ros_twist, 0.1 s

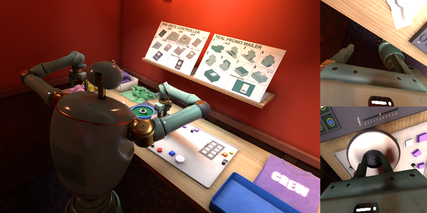R 474 -177 113, -1 -1 -100, 94 -34 -1, 38. L 367 399 199, 0 1 -100, 0 -100 -1, 110. Base. Camera -570 -565 826, 81 32 -49, 42 -90 11

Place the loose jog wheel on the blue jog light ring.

right_twist: {linear: {x: 0.113, y: 0.208, z: 0.019}, angular: {x: 0.00, y: 0.00, z: 0.00}}
right_gripper: {position: 0.050}
left_twist: {linear: {x: 0.000, y: 0.000, z: 0.000}, angular: {x: 0.00, y: 0.00, z: 0.00}}
left_gripper: {position: 0.110}
cmd_vel: {linear: {x: 0.000, y: 0.000}, angular: {z: 0.00}}
